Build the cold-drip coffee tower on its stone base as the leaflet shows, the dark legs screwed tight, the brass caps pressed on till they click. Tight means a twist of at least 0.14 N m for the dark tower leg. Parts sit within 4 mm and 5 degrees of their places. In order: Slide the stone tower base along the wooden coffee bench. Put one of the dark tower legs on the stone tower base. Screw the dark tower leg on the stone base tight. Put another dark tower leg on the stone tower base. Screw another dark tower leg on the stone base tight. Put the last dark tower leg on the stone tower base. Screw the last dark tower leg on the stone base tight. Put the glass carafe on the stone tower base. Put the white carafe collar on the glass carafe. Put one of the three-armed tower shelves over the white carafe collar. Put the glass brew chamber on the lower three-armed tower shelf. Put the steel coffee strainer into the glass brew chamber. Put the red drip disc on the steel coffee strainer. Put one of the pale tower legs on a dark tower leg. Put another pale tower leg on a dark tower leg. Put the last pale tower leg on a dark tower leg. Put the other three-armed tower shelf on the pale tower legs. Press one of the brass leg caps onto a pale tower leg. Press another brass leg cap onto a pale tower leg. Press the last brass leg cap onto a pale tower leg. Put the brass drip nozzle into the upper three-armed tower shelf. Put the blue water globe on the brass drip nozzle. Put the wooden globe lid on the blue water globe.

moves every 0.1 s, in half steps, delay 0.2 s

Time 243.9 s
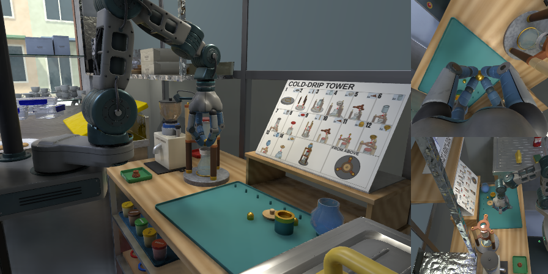C513 R496548482501600500589499547015t500483656i517500657m500517656r483500657e443454441

R466438582500492500500
R468438584500492502500
R472442587500492502500
R477446591500492500500
R481448592500492500500
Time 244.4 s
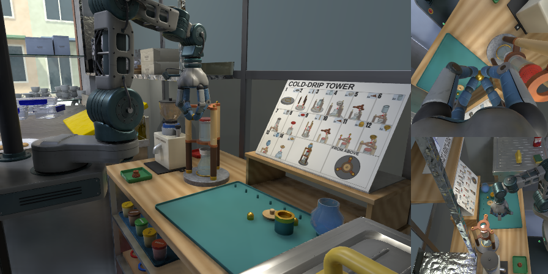C513 R486529506500600500584500554015t500483656i517500657m500517656r483500657e442454449

R483452592500492502500
R489462590500494500500
R494474581500494500500
R496492557
R499504530502498500500
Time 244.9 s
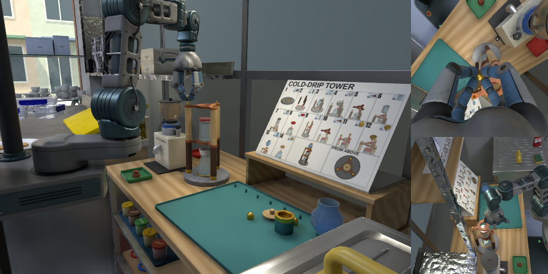C513 R481518527500600499581500558015t500483656i517500657m500517656r483500657e445456467

R501506512
hold
hold
hold
R500506498
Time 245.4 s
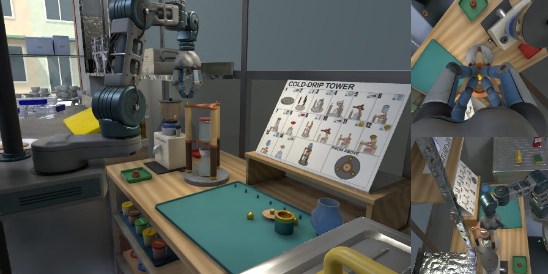C513 R481518534500600500580500560015t500483656i517500657m500517656r483500657e446456471

R498512498
R498518500
R500520500
R500520500
R500516498
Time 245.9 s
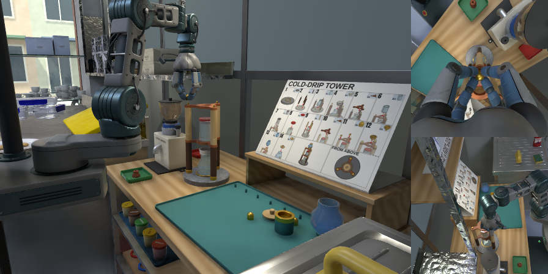C513 R481521533500600500580500560015t500483656i517500657m500517656r483500657e446456470

R500510498
hold
hold
hold
R500506500t500509496i485500493m501486494r514500493
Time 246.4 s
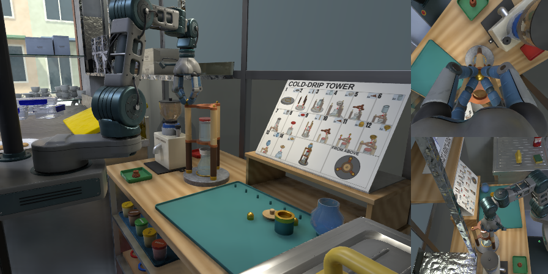C513 R481524533500600500580500560015t500483656i517500657m500517656r483500656e446456470

R500512500t500513493i479500488m501480489r521500488
R500518500m501480489
R500524500m501480489
Ri479500488m500480488
hold
hold
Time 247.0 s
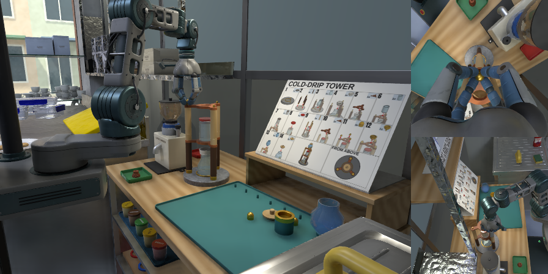C513 R481525533501600501580499559013t500484656i517500656m500517656r484500656e446456470

R500514500
R500506500
R500498500
R500492500
R500492500
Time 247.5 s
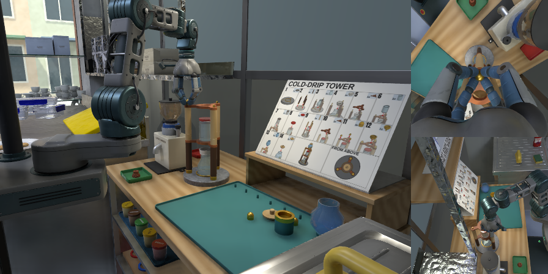C513 R481525533500600500580500560014t500484656i517500656m500517656r484500656e446457470

hold
hold
R500502500
R500506500
hold
Rt500510495i484500491m500484492r516500491
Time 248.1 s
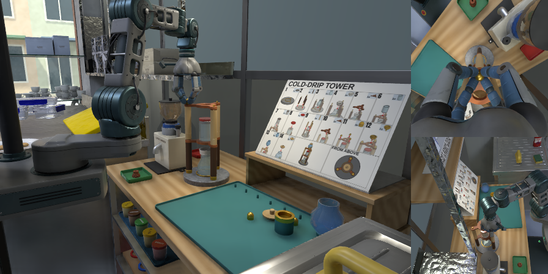C513 R481525533500600500580500560014t500484656i517500656m500517656r484500656e446456470

Rt500503499i494500498m500495498r506500498
R500498500t500499500i501500500m500501500r499500500
Rt500497500i503500500m500503500r497500500
R500498500t500495500i505500500m500505500r495500500
R500486498t500493500i507500500m500507500r493500500
R502472496t500493501i507500501m500508501r492500501
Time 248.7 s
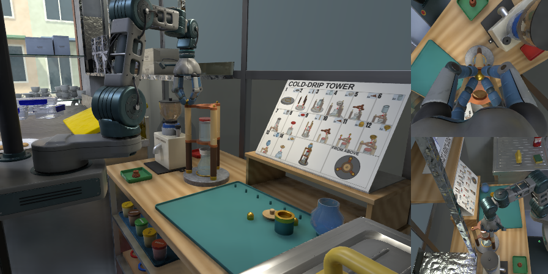C513 R481525533500600500580500560020t500481656i520500657m500520656r481500656e446456470

R509454485t500495501m500505501
R517442470500498500500t500497501
R531454445500496500500i502500500
R541478424498496500500
R548506413498496500500m500501500
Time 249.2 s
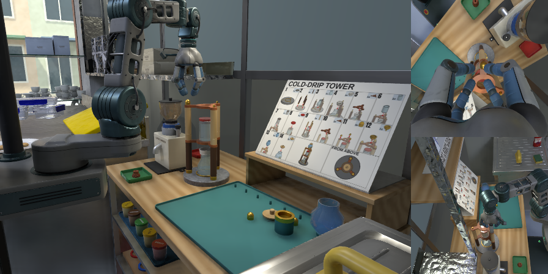C513 R486513525500600500579500561034t500473657i527500657m500527657r473500657e446456466

R549528411500494500500e506500443
R549542411500494500500e507500445
R548548413500496500500e505500451
R546554417500496500500
R544560419500496500500
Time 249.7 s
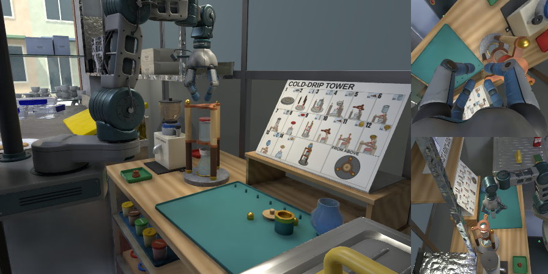C513 R499522501500600500576500565035t500473657i527500657m500528657r473500657e447455452

R544562419500496498500
R542564421498496498500
R541566424498496500500
R541570426500496500500
R541572428500496498500
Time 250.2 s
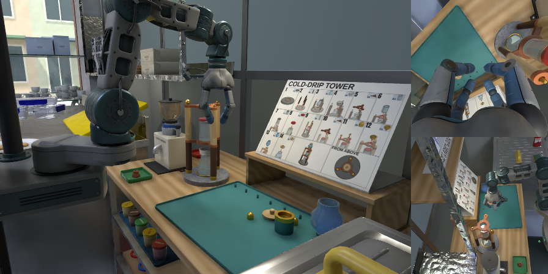C513 R510538482499600500574501568035t500473657i527500657m500528657r473500657e451456444

R539574428500496498500
R539574430500496498500
R537576430
R538578434500498498500
R536582438500496498500
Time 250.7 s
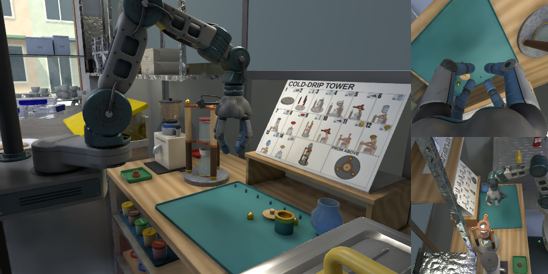C513 R520558463500600500571500570035t500473657i527500657m500528657r473500657e461460440

R534586440500496500500
R532586443
R528584453500498498500
R521578464
R512560481
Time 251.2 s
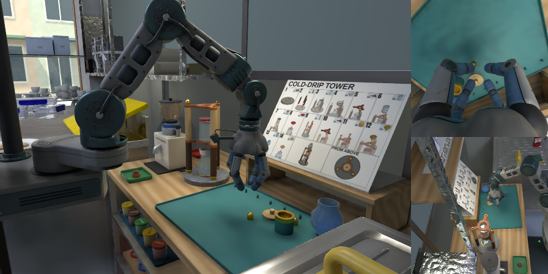C513 R530583447499600500569501573035t500473657i527500657m500528657r473500657e475469436

R505538493
R502518500
hold
hold
hold
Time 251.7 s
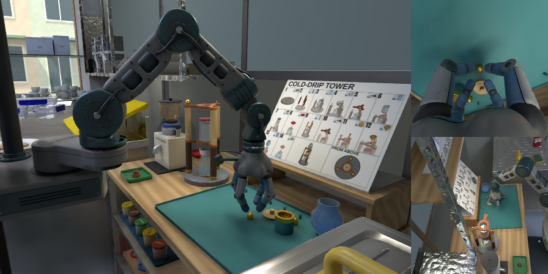C513 R531590445500600500569500572035t500473657i527500657m500528657r473500657e481474436

R498506502
R498514502
R498526500500498500500
R500534500e514522497
R500530500
R500520498t500506500i494500500m500495500r505500500
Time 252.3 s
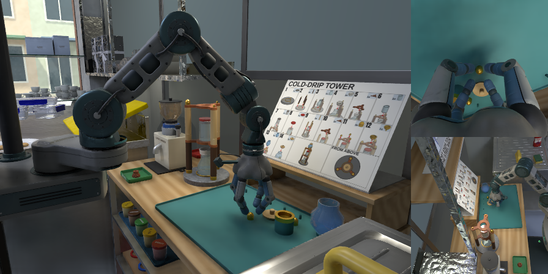C513 R531594445500600500568500573035t500473657i527500657m500528657r473500657e483477436

R500512500t500512500i488500500m500489500r512500500
Rt500512500m500489500
R500502500t500505500i489500500m500489500r511500500
Rt500499500i498500500m500498500r505500500
Rt500503498i496500497m500496497r504500497
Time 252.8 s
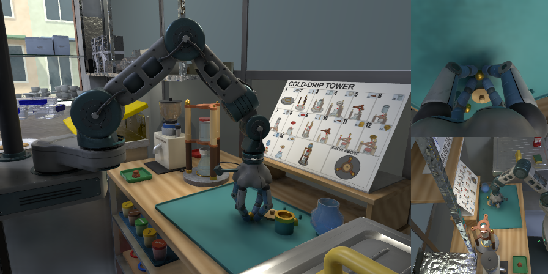C513 R531598445500600500568500573017t500483658i518500658m500519658r482500658e484479436

Rt500507497i491500495m500492495r508500495
R498500500t500509496i488500493m500489494r511500493
R500488502t500505498i492500496m500493497r507500496
R500472504500502500500
R501450514500504500500
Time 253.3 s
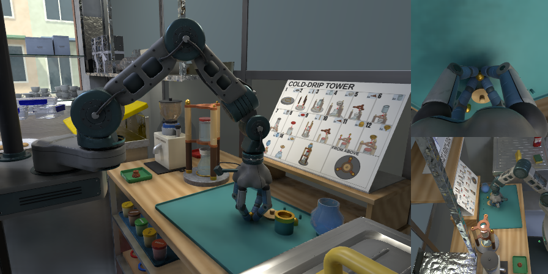C513 R531598445500600500568500573015t500484657i517500657m500518657r483500657e484478436

R505430528500504500500
R507416546500508500500m500492496r508500496
R508414558500510500500t500506497i491500496m500491496r509500496
R508416565500512502500t500507497i490500495m500490495r510500495
R507420570500514502500
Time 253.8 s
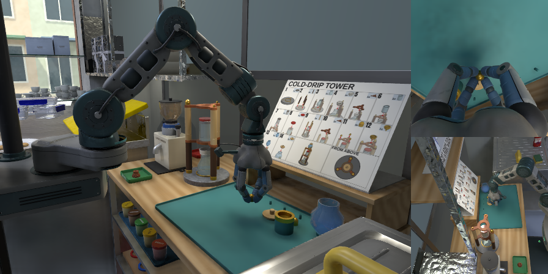C513 R532579454501600500573499569015t500484657i517500657m500518657r483500657e476470440

R505424574500514500500
R504426578500514500500i490501495
R500428582500516500500
R498430583500516502500
R496432583500516502500
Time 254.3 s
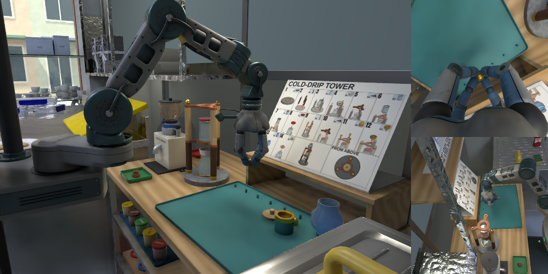C513 R533560472500600500580500560015t500484657i517500657m500518657r483500657e471465449

R494434585500516500500
R488436586500516500500
R484438586500516500500
R482440586500516500500i490501495r509501495
R480442586500518500500i490501495r509501495e499508546
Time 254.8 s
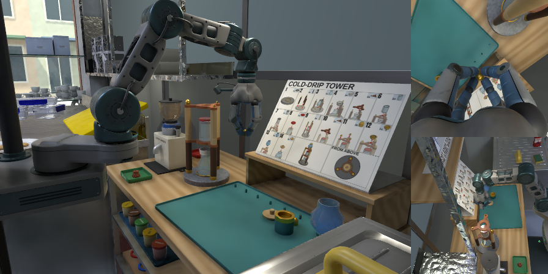C513 R530541497500600500589500545015t500484657i517500657m500518657r483500657e468464461

R474444587500518500500i490501495r509501496
R472444587500518500500i490501495r509501496
R469446590500518500500t500507496i490501495r509501496
R465452590500518500500i490501495r509501496e500516556
R461456588500518500500i490501495m499490495r509501496e500516556
